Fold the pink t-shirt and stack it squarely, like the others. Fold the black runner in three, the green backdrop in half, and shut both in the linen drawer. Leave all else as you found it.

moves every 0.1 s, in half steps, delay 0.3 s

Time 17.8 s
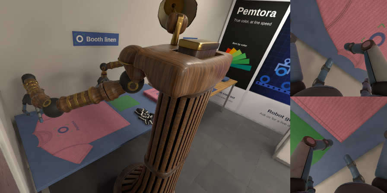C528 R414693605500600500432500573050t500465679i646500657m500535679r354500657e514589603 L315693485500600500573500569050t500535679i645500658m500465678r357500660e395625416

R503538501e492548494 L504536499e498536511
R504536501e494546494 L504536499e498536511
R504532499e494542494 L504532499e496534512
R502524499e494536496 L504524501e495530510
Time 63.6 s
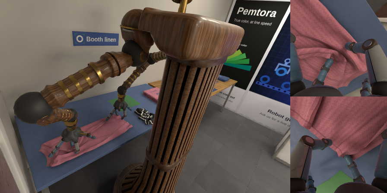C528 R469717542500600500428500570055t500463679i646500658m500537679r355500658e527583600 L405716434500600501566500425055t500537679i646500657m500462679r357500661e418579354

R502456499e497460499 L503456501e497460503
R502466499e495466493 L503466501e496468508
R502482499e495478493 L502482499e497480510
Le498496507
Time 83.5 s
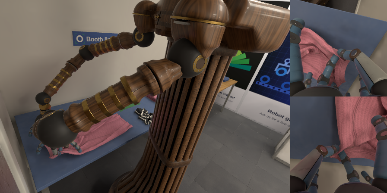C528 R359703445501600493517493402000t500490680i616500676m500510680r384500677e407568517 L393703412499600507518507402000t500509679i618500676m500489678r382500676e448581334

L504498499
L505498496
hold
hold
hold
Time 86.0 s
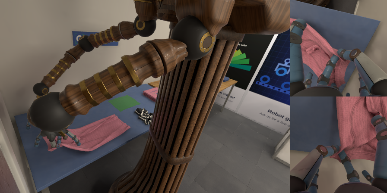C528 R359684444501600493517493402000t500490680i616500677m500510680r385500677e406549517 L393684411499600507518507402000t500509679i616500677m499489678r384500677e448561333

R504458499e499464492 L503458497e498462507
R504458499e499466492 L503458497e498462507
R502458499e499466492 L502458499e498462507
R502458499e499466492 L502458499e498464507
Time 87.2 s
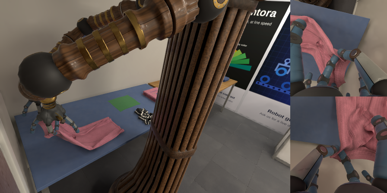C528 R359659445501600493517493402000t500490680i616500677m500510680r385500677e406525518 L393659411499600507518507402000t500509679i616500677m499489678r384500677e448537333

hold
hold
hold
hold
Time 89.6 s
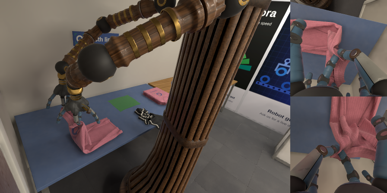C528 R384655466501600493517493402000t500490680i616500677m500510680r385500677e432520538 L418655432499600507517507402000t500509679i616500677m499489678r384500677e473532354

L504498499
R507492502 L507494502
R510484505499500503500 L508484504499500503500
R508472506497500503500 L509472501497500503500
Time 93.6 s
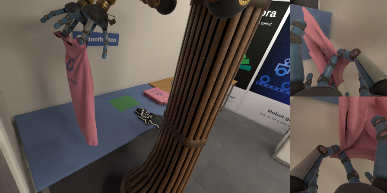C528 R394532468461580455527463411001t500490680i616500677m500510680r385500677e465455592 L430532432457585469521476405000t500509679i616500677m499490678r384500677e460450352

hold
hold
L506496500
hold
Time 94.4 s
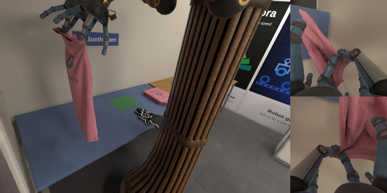C528 R394530468461580455528463411001t500490680i616500677m500510680r385500677e466455592 L430530432457584468521475406000t500509679i616500677m499490678r384500677e460449352

hold
hold
hold
hold
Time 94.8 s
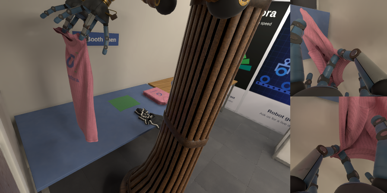C528 R394530468460580455528463411001t500490680i616500677m500510680r385500677e466455592 L430529432457584468521475406000t500509679i616500677m499490678r384500677e460449352

R506498498
hold
hold
hold
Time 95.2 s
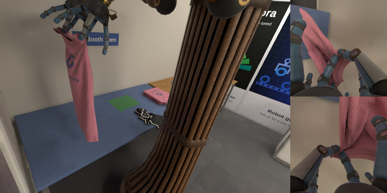C528 R394530468461580455528463411001t500490680i616500677m500510680r385500677e466455592 L430529432457584468521475406000t500509679i616500677m499490678r384500677e460449352

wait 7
B499500499
B499498496
B498496490
B497494483
B496492476
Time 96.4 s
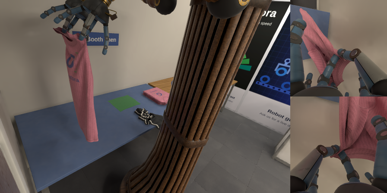C528 R394530468461580455527463411001t500490680i616500677m500510680r385500677e466455592 L430529432457584468521475405000t500509679i616500677m499490678r384500677e460449352

B496489469
B494487463
B493485457
B492483451
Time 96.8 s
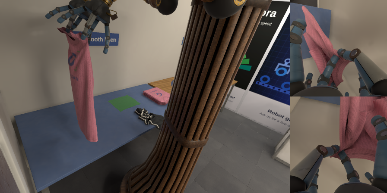C528 R396530481458580457522463410001t500490680i616500677m500510680r385500677e478455604 L430529443455584471515475404000t500509679i616500677m499490678r384500677e454449365

B491481445
B490479440
L506498498 B489478436
B489477432
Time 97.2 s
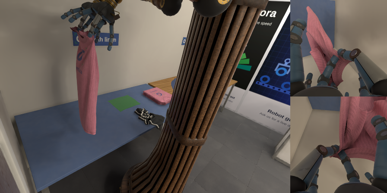C528 R403530512452580463509463407001t500490680i616500677m500510680r385500677e503455623 L432530470451584477502475403000t500509679i616500677m499490678r384500677e444449390

B488475428
B487474424
B486473421
B486473419
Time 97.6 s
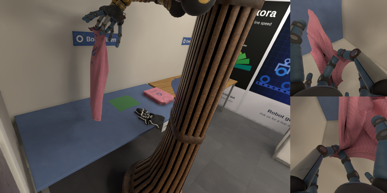C528 R421530554446580474491463408000t500490680i616500677m501510680r385500677e542455643 L440530507448584487483475405000t500509679i616500677m499489678r384500677e436449428

B486472418
B486471417
B485471416
B485472416
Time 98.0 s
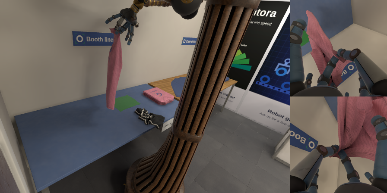C528 R449530594442580485471463412000t500490680i616500677m501510680r385500677e580455654 L457530544446584499463475410000t500509679i616500677m498489678r384500677e436449461

B486472417
B486472419
B486473420
B487474422
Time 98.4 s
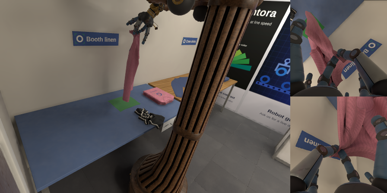C528 R492530632440580501450463422000t500490680i616500677m501510680r385500677e634455657 L488530582448584512442475423000t500509679i616500677m498489678r384500677e447449507

B487474425
B488475429
B489477433
B490479437
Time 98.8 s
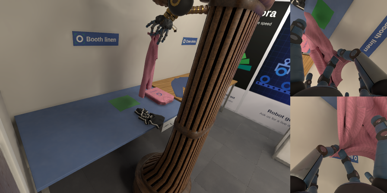C528 R542530658442580515432463436000t500490680i616500677m502510679r385500677e685455648 L525530610452584525425475439000t500509679i616500677m498489678r384500677e467449548

B490480442
B491482447
B492484453
B494486459
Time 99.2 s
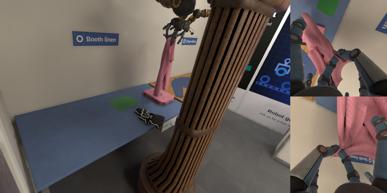C528 R588530669446580527421463452000t500490680i616500677m502509679r385500677e726455630 L562530626458584534414475456000t500508679i616500677m497489678r384500677e491449577

B495488465
B495490471
B496492478
B498494485
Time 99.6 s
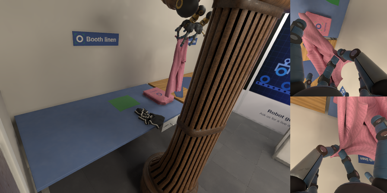C528 R624530671451580535414463465000t500490680i616500677m502509679r385500677e756455609 L591529632464584540408475471000t500508679i616500677m497489678r384500677e516449597

B499497491
hold
hold
hold
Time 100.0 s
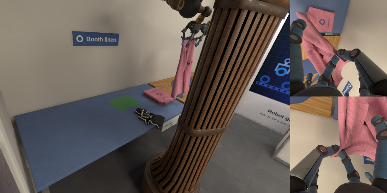C528 R638530671453580538412463470000t500490680i616500677m502509679r385500677e764455602 L603529634467584542406475476000t500508679i616500677m497489678r384500677e524449602

hold
hold
hold
R501498496 L501498496
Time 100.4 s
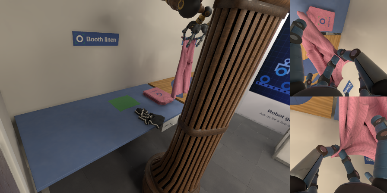C528 R638530671454580538412463470000t500490680i616500677m502509679r385500677e764455602 L603530634467584543406475477000t500508679i616500677m497489678r384500677e524449602

hold
R492498496 L492498496
R488498496 L488498496
R483496493 L481498494
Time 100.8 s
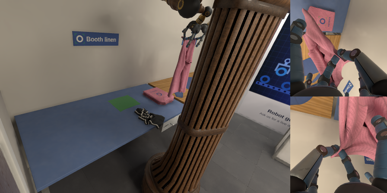C528 R638530671454580538412463470000t500490680i616500677m502509679r385500677e764455602 L603529634467584543406475477000t500508679i616500677m497489678r384500677e524449602

R478496493 L476498494
R474498492500502500500 L475498494
R472498493 L471498496500502500500
R470496494 L469498496
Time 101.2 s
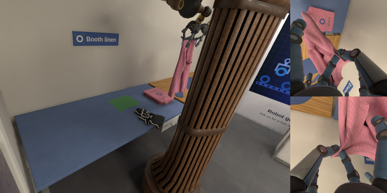C528 R636530671454580538412463470000t500490680i616500677m502509679r385500677e763455603 L601529634467584543406475477000t500508679i616500677m497489678r384500677e522449601

R470496494502502499500 L468498494
R468498494 L468498494501500502500
R468498494e476500528 L468498494e474490486
R472498493500502500500e477498525 L470498494
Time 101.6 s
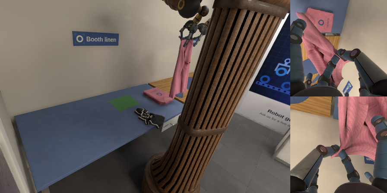C528 R630530670454580539412463471000t500490680i616500677m502509679r385500677e759456609 L595529634468584543406475478000t500508679i616500677m497489678r384500677e515449598

R476496494 L475498494500502500500
R480496492 L479498495
R485498495 L483498495
R492498494
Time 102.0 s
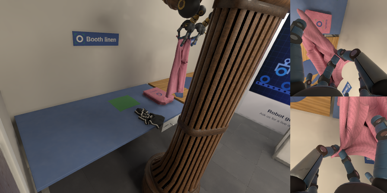C528 R625530670454580540411463472000t500490680i616500677m502509679r385500677e755456613 L589529633467584543406475478000t500508679i616500677m497489678r384500677e511448596

hold
hold
R499498496
hold
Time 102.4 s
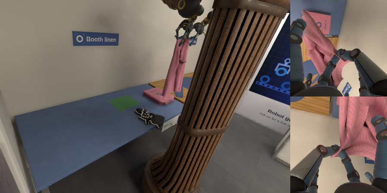C528 R621530670455580540411463472000t500490680i616500677m502509679r385500677e753456615 L585529633467584543406475478000t500508679i616500677m497489678r384500677e508448594

hold
L494498496
R493498498 L493500498
hold
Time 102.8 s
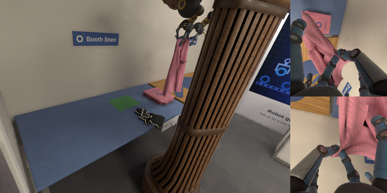C528 R622530670455580540411463472000t500490680i616500677m502509679r385500677e753456616 L586529633467584543406474478000t500508679i616500677m497489678r384500677e508448594

L497500497
hold
hold
hold
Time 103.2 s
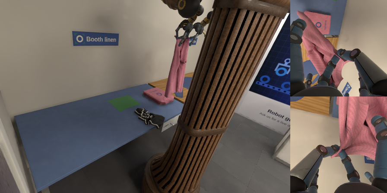C528 R621530670455580540411463472000t500490680i616500677m502509679r385500677e752456616 L585530634467584543406475478000t500508679i616500677m497489678r384500677e507448594

hold
R496504495e497508503 L496504495e500508500
R496516495e497522503 L497518497e500522500
R497532497e497538503 L499534496e500538500
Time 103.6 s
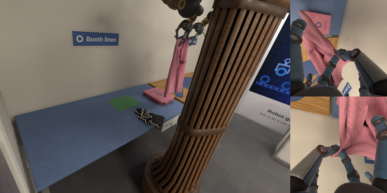C528 R621530670455580540411463472000t500490680i616500677m502509679r385500677e753456616 L585530634467584543406475478000t500508679i616500677m497489678r384500677e507448594

R499544498e497548503 L499544496e501550502
R499552496e498554505 L499552496e501554502
R499552496e498554505 L499552496e501552502
R498546494e498550505 L498546494e501550502
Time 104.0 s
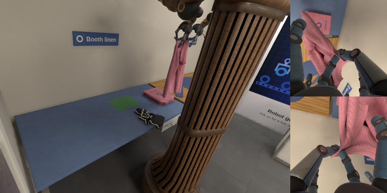C528 R621534670455580540411463472000t500490680i616500677m502509679r385500677e752460616 L585534634467584543406475478000t500508679i616500677m497489678r384500677e507452594

R498538494e497542503 L498538494e498544501
R498528494e496534501 L498528494e499536498
R498514494 L498514494e499524498
hold
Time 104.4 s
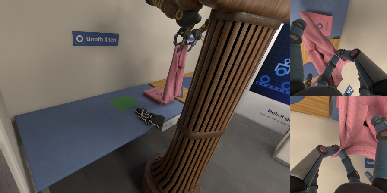C528 R621545670454580540411463472000t500490680i616500677m502509679r385500677e752472616 L585546634467584543406474478000t500508679i616500677m497489678r384500677e507463594

hold
hold
hold
hold
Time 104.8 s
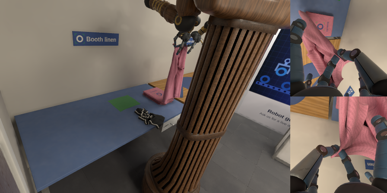C528 R621549670455580540411463472000t500490680i616500677m502509679r385500677e752476616 L585550634467584543406475478000t500508679i616500677m497489678r384500677e507468594

hold
hold
hold
hold
hold
